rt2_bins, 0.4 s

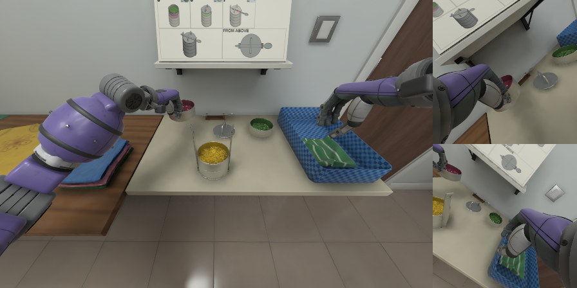R 472 -266 1043, 14 2 -99, 99 9 14, 24, tips 15 27 125, 21 66 125, 4 66 125, -13 67 122. L 671 145 961, 34 -12 -93, -88 32 -37, 0, tips 17 -41 123, 21 -54 126, 3 -50 123, -12 -51 121. Base. Head 0 42. Camera 191 0 1241, 74 0 -67, 0 -100 0

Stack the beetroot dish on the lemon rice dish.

0 128 128 128 128 128 128 190 128 128 128 128 128 128 128 128 128 128 128 128 83 97 176 128 128 128 255 128 128 128 128 128 128 129 128 127 128 128 128 128 128 128 128 128
